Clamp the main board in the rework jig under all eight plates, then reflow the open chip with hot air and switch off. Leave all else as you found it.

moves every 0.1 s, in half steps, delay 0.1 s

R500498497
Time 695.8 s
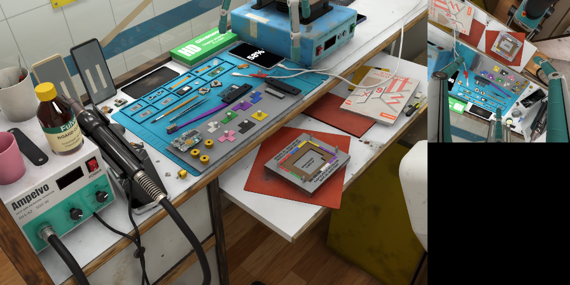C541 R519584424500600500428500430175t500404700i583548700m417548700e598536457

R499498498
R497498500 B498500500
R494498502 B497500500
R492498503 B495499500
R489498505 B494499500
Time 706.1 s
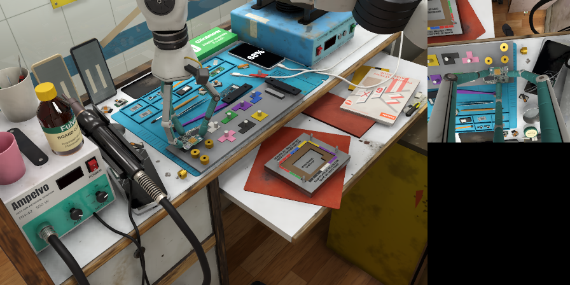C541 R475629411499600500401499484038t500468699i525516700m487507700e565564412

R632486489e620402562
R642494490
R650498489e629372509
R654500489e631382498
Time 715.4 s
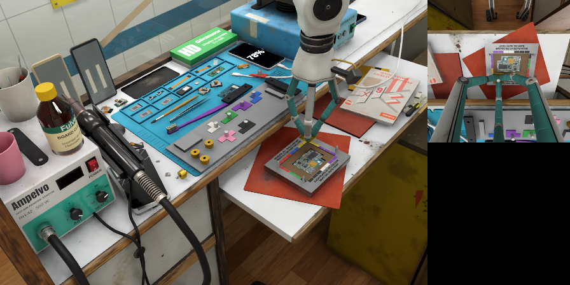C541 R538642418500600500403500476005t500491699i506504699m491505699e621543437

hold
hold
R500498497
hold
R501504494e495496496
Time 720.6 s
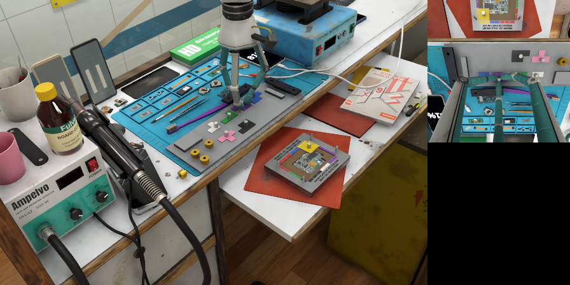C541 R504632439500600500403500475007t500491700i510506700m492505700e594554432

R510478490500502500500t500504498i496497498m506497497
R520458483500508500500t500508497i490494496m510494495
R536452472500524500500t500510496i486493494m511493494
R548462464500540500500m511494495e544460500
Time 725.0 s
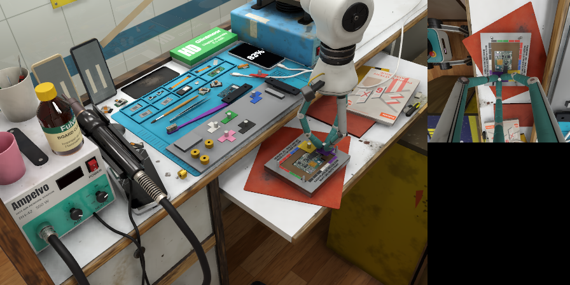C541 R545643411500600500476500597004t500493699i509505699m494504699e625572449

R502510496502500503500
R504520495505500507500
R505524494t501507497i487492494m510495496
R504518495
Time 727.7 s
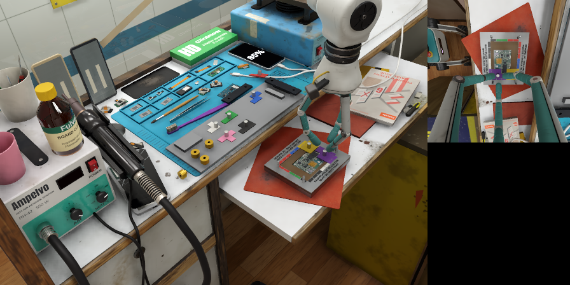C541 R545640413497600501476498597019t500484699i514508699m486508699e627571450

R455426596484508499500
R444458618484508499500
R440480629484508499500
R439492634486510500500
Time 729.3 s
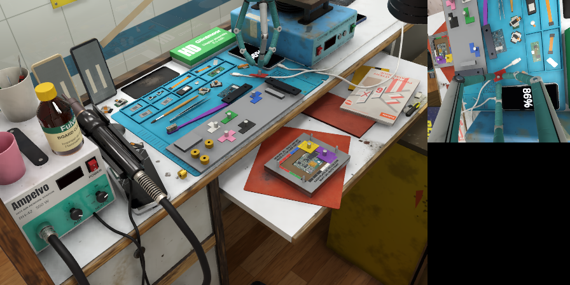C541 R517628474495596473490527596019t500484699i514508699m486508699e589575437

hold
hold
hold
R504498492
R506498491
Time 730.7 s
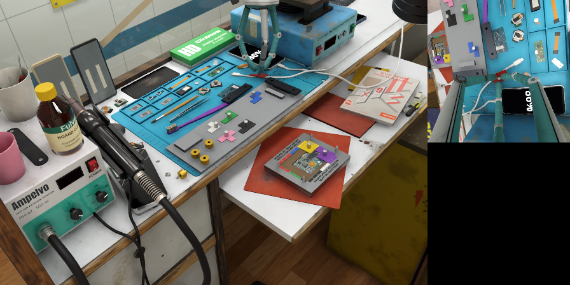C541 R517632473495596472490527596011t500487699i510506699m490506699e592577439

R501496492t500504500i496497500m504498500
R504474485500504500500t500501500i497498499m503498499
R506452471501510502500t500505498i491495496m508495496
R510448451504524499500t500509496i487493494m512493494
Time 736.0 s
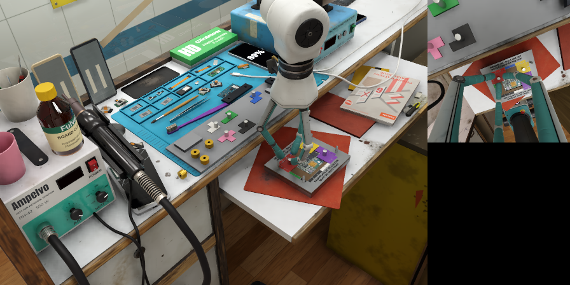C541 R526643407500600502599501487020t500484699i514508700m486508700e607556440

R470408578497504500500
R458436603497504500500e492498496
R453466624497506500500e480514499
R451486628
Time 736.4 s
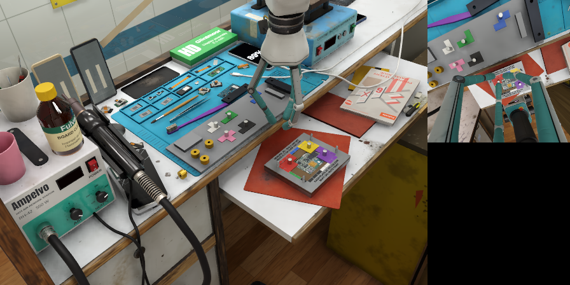C541 R522628418500600501599500485020t500484699i514509700m486508700e609553439

R453494624500504500500
R458504613501504502500
R468512589
R478516562
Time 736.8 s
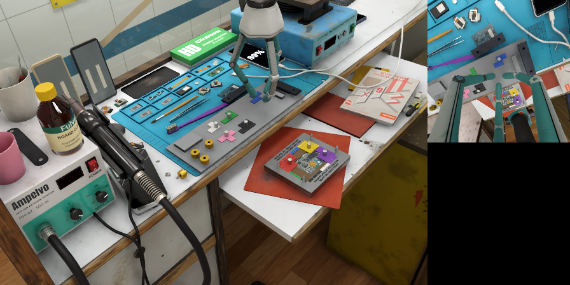C541 R514626440500600499598500483020t500484699i514509700m486508700e604557438

R487512534503502500500
hold
hold
hold
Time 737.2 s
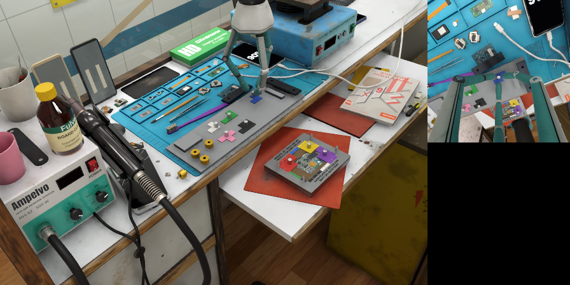C541 R511629448500600500598500481020t500484699i514509700m486508700e601560438

R500498497500500500500
hold
R500502497t500504500i495497499m504498500
R500512497
R499520496t500504500i495497500m504497500
R500518497t500504500i496498500m504497500
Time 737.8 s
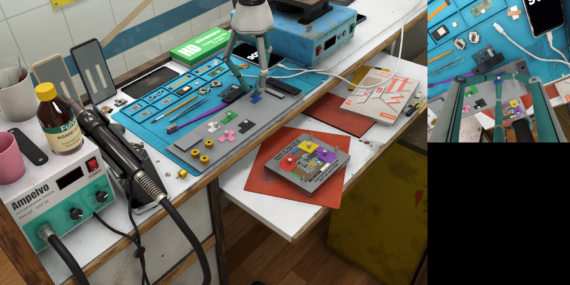C541 R511629448500600500598500481013t500487699i511506699m489506700e600560438

R500510497t500504500i496498500m504497500
R500502497t500504500i496497500m505498500
R503492490t500503499i495497498m505498498
R511468477t500507497i490494495m510495495
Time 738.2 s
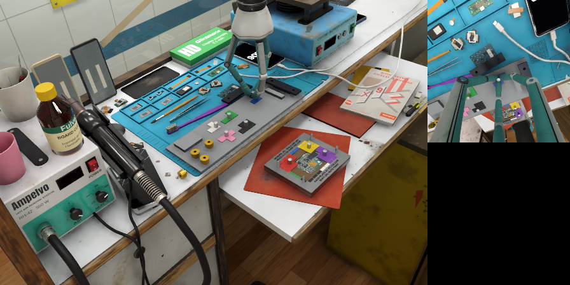C541 R511632448500600500598500481006t500490700i508505700m492504700e601561439

R525452453t500509496i488493494m512493494
R547454415e544464503
R567474384
R579494366
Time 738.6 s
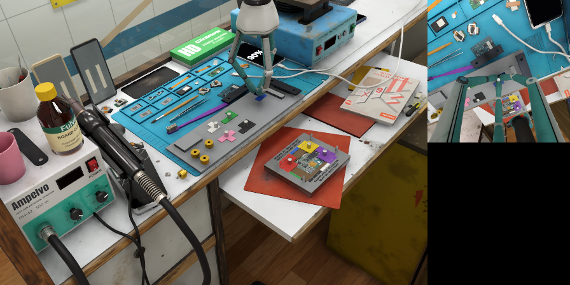C541 R514626442500600500598500481004t500491699i507504699m493504699e604557439

R577518367
R565554385
R548582412e518520514
R531594441497500500500
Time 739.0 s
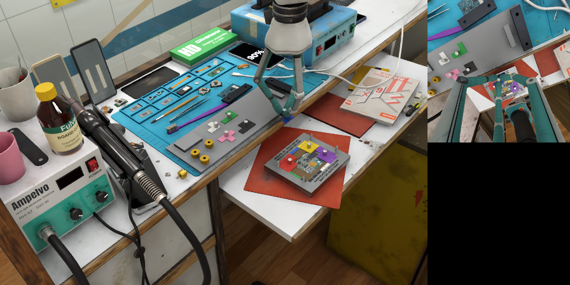C541 R526629421499600501598501481004t500491699i507504699m493504699e614554441

R519578464
R510548480
hold
hold
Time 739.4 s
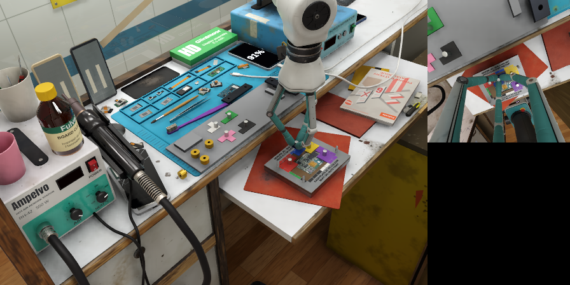C541 R531643413500600500598500481004t500491699i507504699m493504699e614557442

R500500497
hold
hold
hold
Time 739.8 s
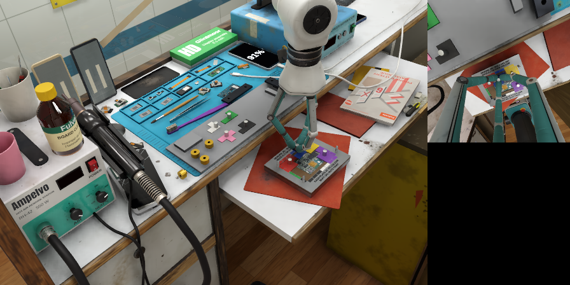C541 R531643413500600500598500481004t500491699i507504699m493504699e614558443

R499496498
R497496500
R497498500
hold
hold
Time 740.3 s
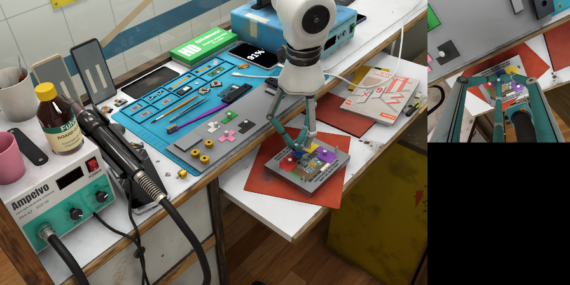C541 R530643413500600500598500481004t500491699i507504699m493504699e614558443

hold
R503506498501508502500
R505516497504514502500
R505520497504514502500
R502516496
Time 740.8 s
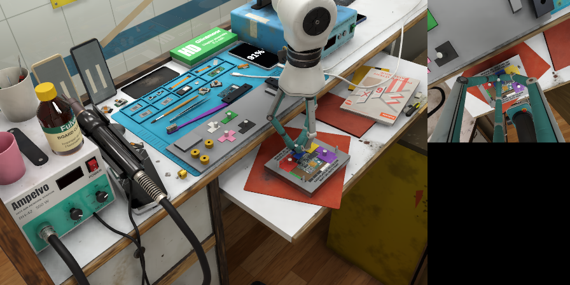C541 R531645413499600500598501478004t500491699i507504699m493504699e614558443

R500510497500504500500
R500506497
R498502497
R496500498
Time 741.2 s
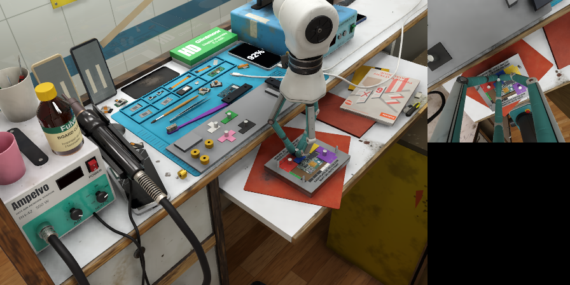C541 R531647413499600501597502474004t500491699i507504699m493504699e614559443

hold
Ri488494495m511492495
hold
hold
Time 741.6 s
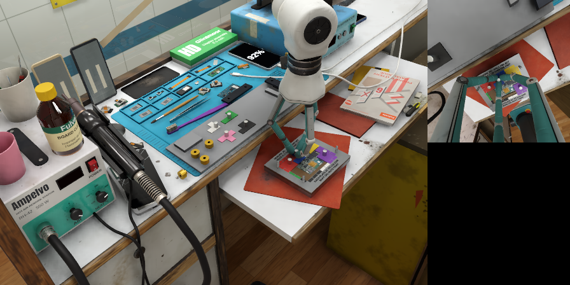C541 R531647413499600501597501474004t500491699i507504699m493504699e614559443

Rt500504499i494497498m506496498
Rt500499500i500499500m501500500
Ri501500500m499500500
Rt500498500i501500500m499500500
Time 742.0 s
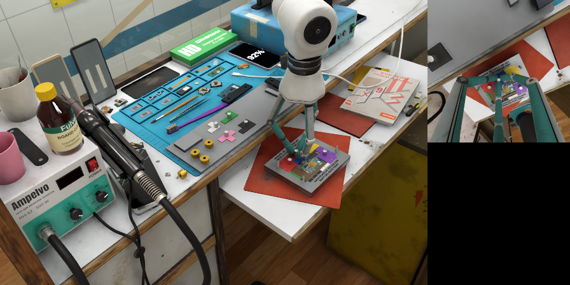C541 R531647413499600501597501474006t500491699i507505700m492505700e614559443

Rt500498500i502501500m498501500
Rt500497500i502501500
Rt500496500i505503499m495503499
Ri504502500
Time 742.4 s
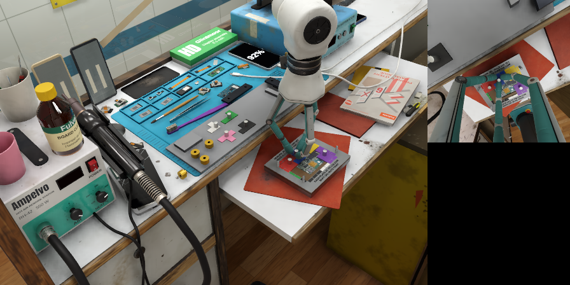C541 R530647413499600501597502474011t500488699i510506700m490506700e614559443

Rt500498501m497501500
hold
R499482498500498500500t500499500i501500500
R494456499500496500500
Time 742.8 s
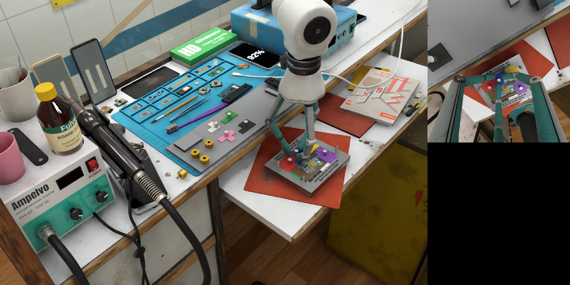C541 R530647413499600501597502474020t500484700i514508700m485508699e614559443

R490436503500482500500
R487430502502464499500
R480430507502442499500e491486491
R473430510500424500500e486488490
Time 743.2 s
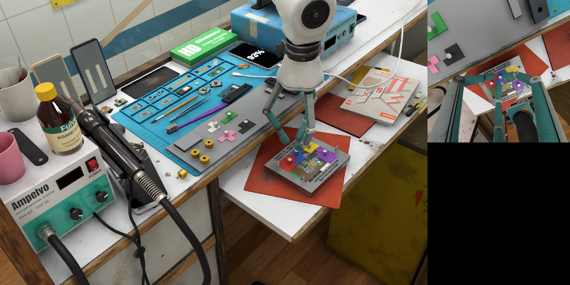C541 R529641413499600501598502479020t500484699i514508700m485508700e614557442

R460432516500414500500e473496490
R447444523500406500500
R434460528500404497500
R423478533500402497500
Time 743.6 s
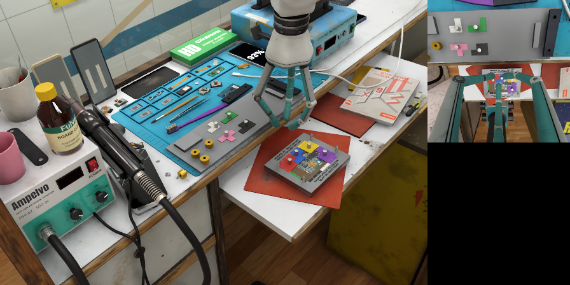C541 R523628416498600500596501528020t500484699i514508700m485508700e610555440

R419488535502402499500
R418496536500400500500
R421498534501402502500
R423500533501408502500e429522469
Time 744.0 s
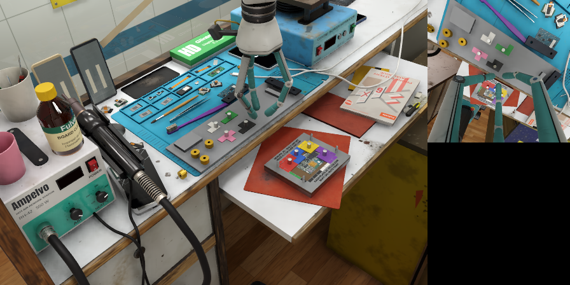C541 R510626423500600500566500575020t500484699i514508700m485508700e598559437

R434506528503418500500e436520469
R445512522503432500500
R462516515501450502500
R479512508501470502500
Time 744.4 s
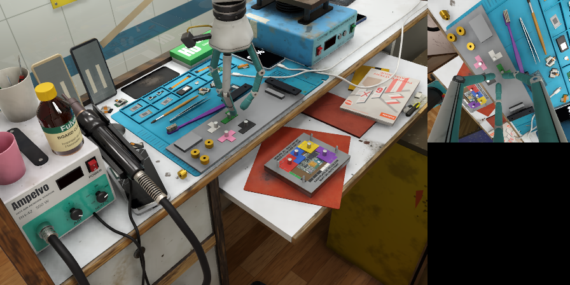C541 R499627428500600500523500597020t500484699i514508700m485508700e588562432

hold
hold
hold
hold
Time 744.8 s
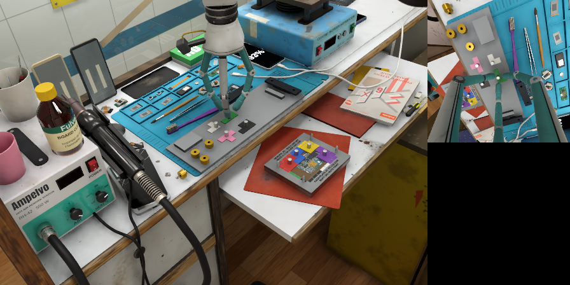C541 R496629429500600500510500600020t500484699i514508700m485508700e585564431

R503510498t500502500i498499500m503499500
R504520495t500504500i496498500m505498500
R504522495t500504500i496498500m505498500
R502514496t500504500i496498500m505497500
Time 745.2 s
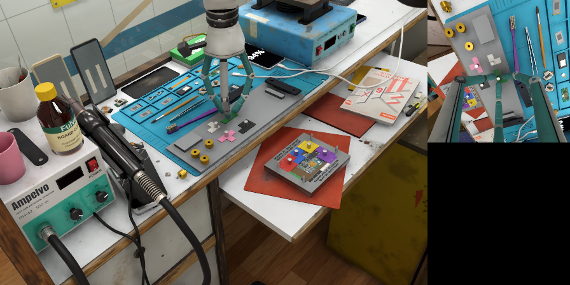C541 R496631429500600500510500600014t500487699i512507700m489506700e586565432

Rt500504500i496497500m504497500
R502496496500502500500t500504500i496497500m504497500
R509476491500504500500t500500501i499500500m501499500
R517458486500510500500t500504498i494497497m506496497
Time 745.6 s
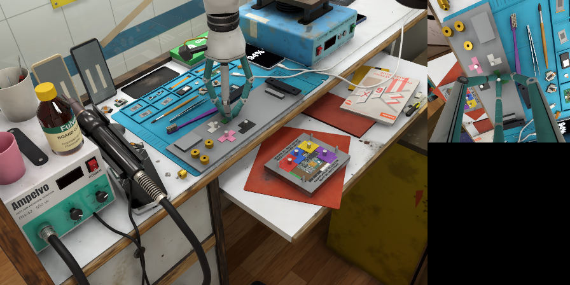C541 R496632429500600500510500599007t500490700i509505700m492505700e586565432

R528452478500536500500t500508497i489494495m511493495
R537464469500566500500t500510496i488493495m513493494
R545482463500596500500
R553492457500614500500m512493495e544480518
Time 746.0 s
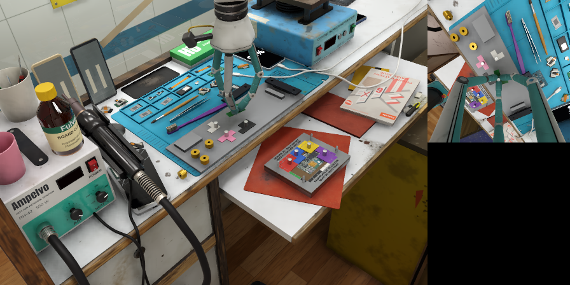C541 R501626425499600500533500594004t500491699i508504699m494504699e589562433

R558496454500626500500t500508497m511493495e545474515
R561496454500630500500e544468510
R560498453499632498500
R560498453499632498500
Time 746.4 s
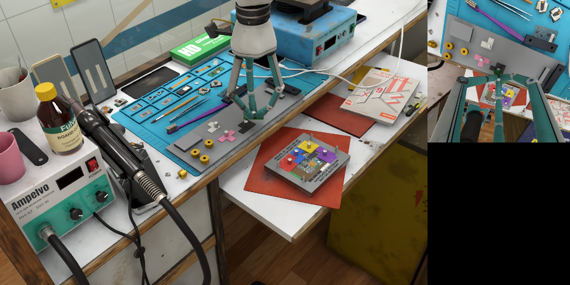C541 R510625419499600501587500550004t500491699i507504699m494504699e597557435

R560500453499634498500
R558502454500634500500e542468504
R556510455500634500500e540470501
R553520457500632500500e532472497
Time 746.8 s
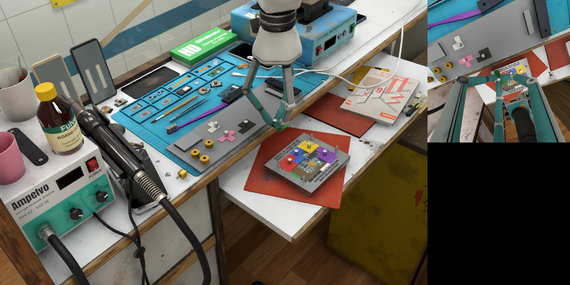C541 R520626411500600501597500476004t500491699i507504699m494504699e605551436

R548538464499632498500e526480499
R538550471500632500500
R530558476500630500500
R522560482500626500500
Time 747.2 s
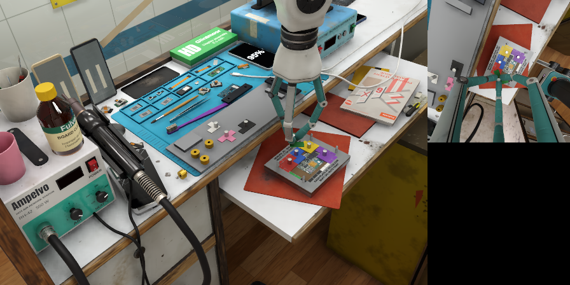C541 R528632405500600501554501416004t500491699i508504699m494504699e610546435

R515558487499608498500
R512550489499586498500e494518509
R509534491500554500500e496528515
R505516494500528500500e498520511
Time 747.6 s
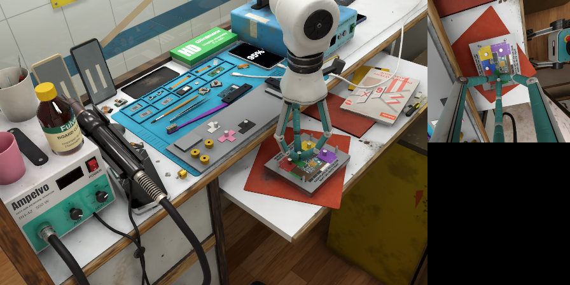C541 R530641404501600500502500400004t500491699i508504699m494504699e610546435

Re500512507
hold
hold
hold
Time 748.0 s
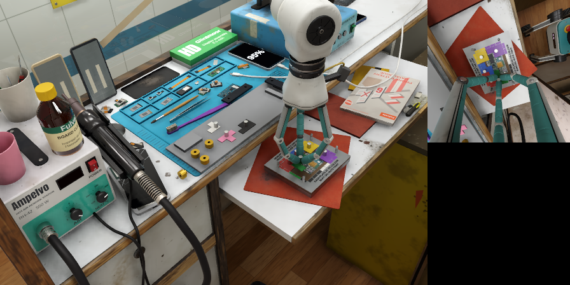C541 R531643403501600500490500401004t500491699i508504699m494504699e610548436

R500508497501496502500
R502518496501494504500
R502524496501494504500
R502518496
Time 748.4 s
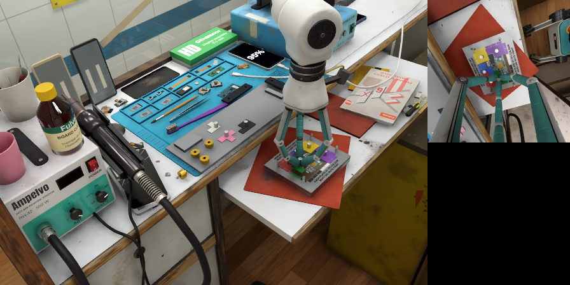C541 R531645403500600500492500400004t500491699i508504699m494504699e610548437

R500510497
R499506498
R497502500
R496500498
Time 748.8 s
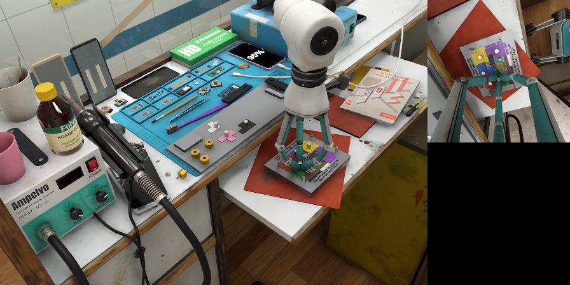C541 R531648403499600500493500400004t500491699i508504699m494504699e610549437

R496498498
hold
hold
hold
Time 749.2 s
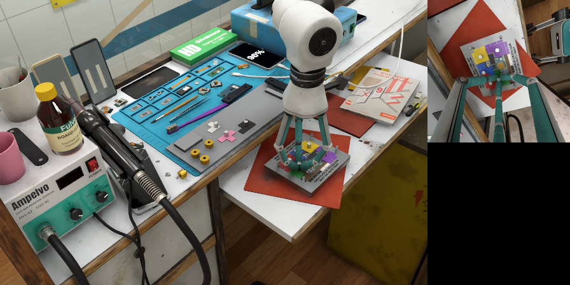C541 R530648403499600500493500400004t500491699i508504699m494504699e610550437

Rt500504499i494496498m506496498
Rt500501500i500500501m500500501
Rt500499500i501500500m499500500
Rt500498500i501501500m499501500
Rt500498499i502501499m498501499
Rt500497500m498501500
Rt500496500i504502500m494503500
